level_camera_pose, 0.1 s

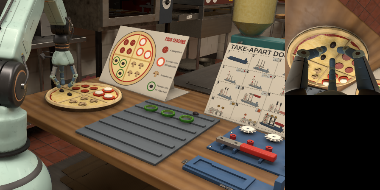R -328 447 1404, 0 100 1, 63 0 78, 33, tips 0 -26 146, 19 11 146, -23 12 146. Base. Camera 500, 1 33 94, 100 -3 0
R418612601500600501563500578033t500500500i500500500m500500500 B500500500

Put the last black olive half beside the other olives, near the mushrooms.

R428610597499600501562500578035t500501501i503502501m500501501
